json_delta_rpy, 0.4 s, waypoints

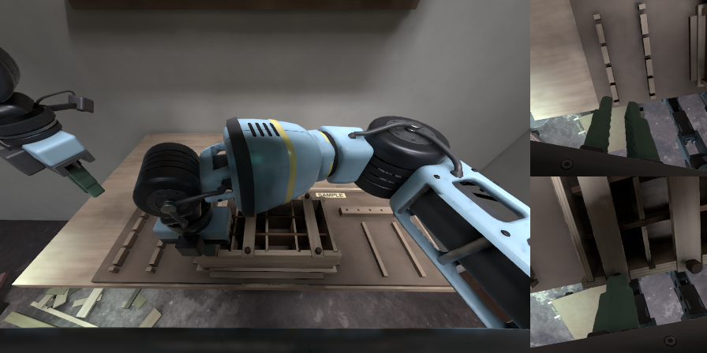R 320 115 1005, 1 0 -100, -1 -100 0, 0. L 397 343 1108, 0 1 -100, -42 -91 0, 16. Base. Head 0 45. Camera 166 -1 1370, 71 0 -71, 0 -100 0

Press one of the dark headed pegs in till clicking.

{"right": {"position": {"x": 1.1, "y": 0.1, "z": -16.0}, "rotation": {"roll": -0.6, "pitch": 0.5, "yaw": 0.0}}, "left": {"position": {"x": 1.3, "y": 0.7, "z": -0.7}, "rotation": {"roll": 0.0, "pitch": 0.1, "yaw": 0.0}}, "base": {"forward": -0.1, "left": -0.1, "turn_left": 0.0}, "head": {"pan": 0.2, "tilt": -0.1}}
